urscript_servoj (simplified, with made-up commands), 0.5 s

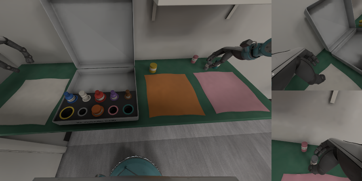R joints 106 72 -89 82 -87 43 -144, 667 -431 48, 14 45 -88, 95 -31 0, 42, tips 15 18 124, 22 75 126, 4 76 125. L joints 101 89 -61 102 101 -73 9, 523 437 152, -3 -21 -98, -99 16 0, 43, tips 15 -18 124, 21 -76 126, 4 -76 126. Torso joints 116. Base. Camera 234 0 374, 59 0 -81, 0 -100 0
right: servoj([1.8557, 1.2564, -1.5621, 1.4327, -1.5158, 0.7504, -2.5084])
right: rq_move(144)
right: set_thumb([0.015, 0.018, 0.124])
right: set_index([0.022, 0.075, 0.126])
right: set_middle([0.004, 0.076, 0.125])
left: servoj([1.7577, 1.5493, -1.0602, 1.7719, 1.7714, -1.2661, 0.1519])
left: rq_move(140)
left: set_thumb([0.015, -0.018, 0.124])
left: set_index([0.021, -0.076, 0.126])
left: set_middle([0.004, -0.076, 0.126])
set_torso([0.116])
set_base([0.000, 0.000, 0.0000])

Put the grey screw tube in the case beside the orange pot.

right: rq_move(173)
right: set_thumb([0.015, 0.023, 0.124])
right: set_index([0.022, 0.069, 0.126])
right: set_middle([0.004, 0.071, 0.125])
left: servoj([1.7577, 1.5502, -1.0591, 1.7758, 1.7666, -1.2658, 0.1621])
left: set_middle([0.004, -0.076, 0.125])
